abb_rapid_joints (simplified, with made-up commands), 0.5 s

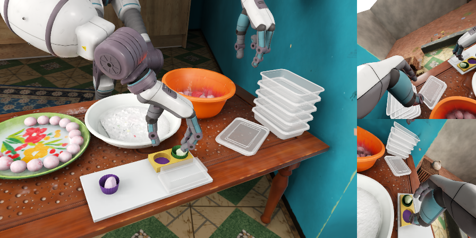R joints 93 41 -81 82 82 -39 -25, 801 -136 86, 0 0 -100, 53 85 0, 52, tips 21 22 154, 33 95 155, 9 95 155. L joints 90 50 -70 119 32 -77 67, 712 155 247, -1 0 -100, -100 0 1, 28, tips 21 -25 153, 22 -91 155, 9 -54 93. Torso joints 267. Camera 1280 -424 504, -71 46 -53, 49 87 9
T_ROB_R: MoveAbsJ [93.4,41.2,-81.1,81.7,82.3,-38.8,-25.3], v10, fine, tool0;
T_ROB_R: g_MoveTo 52.3;
T_ROB_R: Set_thumb [20.9,22.0,153.5];
T_ROB_R: Set_index [33.5,94.6,155.0];
T_ROB_R: Set_middle [9.4,94.8,154.6];
T_ROB_L: MoveAbsJ [89.6,50.3,-69.6,118.8,32.5,-76.9,66.9], v10, fine, tool0;
T_ROB_L: g_MoveTo 27.8;
T_ROB_L: Set_thumb [21.4,-24.5,153.5];
T_ROB_L: Set_index [22.0,-91.3,154.7];
T_ROB_L: Set_middle [8.9,-54.3,92.8];
Set_torso [267.4];

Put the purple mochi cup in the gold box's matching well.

T_ROB_R: MoveAbsJ [92.2,47.1,-77.9,76.4,93.8,-39.8,-39.7], v300, fine, tool0;
T_ROB_R: g_MoveTo 55.7;
T_ROB_R: Set_thumb [20.9,20.1,153.5];
T_ROB_R: Set_index [33.2,96.4,155.0];
T_ROB_R: Set_middle [9.4,95.8,154.6];
T_ROB_L: MoveAbsJ [89.6,50.3,-69.6,118.8,32.5,-77.0,66.8], v10, fine, tool0;
T_ROB_L: g_MoveTo 27.9;
T_ROB_L: Set_thumb [21.1,-24.3,153.5];
T_ROB_L: Set_index [21.9,-90.7,154.6];
T_ROB_L: Set_middle [8.9,-54.3,92.9];
